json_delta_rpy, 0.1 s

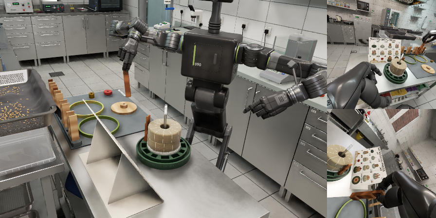R 410 -277 337, 30 -19 -93, 88 43 19, 3, tips 15 37 124, 25 55 126, 7 56 125, -10 42 56, -22 42 51. L 430 316 292, -35 -62 -71, -87 49 0, 43, tips 15 -7 124, 15 -86 125, 6 -44 74, -10 -40 66, -22 -39 59. Base. Camera 1427 405 741, -81 -38 -45, -45 89 5

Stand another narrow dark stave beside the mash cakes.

{"right": {"position": {"x": -6.2, "y": 27.2, "z": 0.4}, "rotation": {"roll": 0.8, "pitch": -0.6, "yaw": -3.0}, "grip": 0.00}, "left": {"grip": 0.44}}
